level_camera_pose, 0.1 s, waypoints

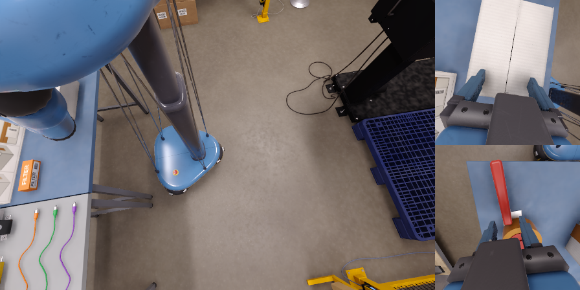R -891 769 905, 0 100 0, 34 0 -94, 50. L -886 710 473, -8 86 51, 99 0 15, 94. Base. Camera 1692, -3 94 33, 100 4 0
R277692476500600500534500406050 L278678368492586551599500515094 B500500500

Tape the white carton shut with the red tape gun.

R277697476500600500535500406050 L278681368492587549599500516094 B500499500
